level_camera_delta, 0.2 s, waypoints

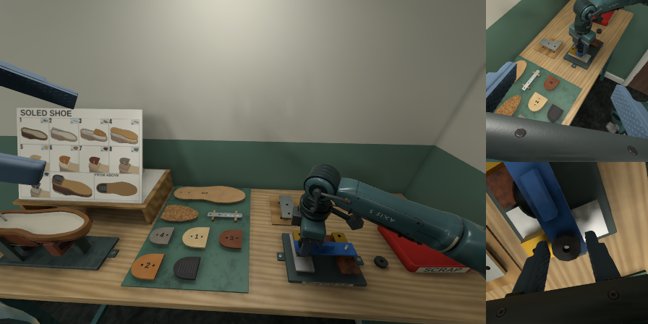R 165 451 307, 0 100 1, -25 2 -97, 42. L -188 66 170, 72 56 42, 35 23 -91, 110. Base. Camera 532, 0 54 84, 100 0 0

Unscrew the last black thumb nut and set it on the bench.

R500502500500500500500 L500500500 B500500500
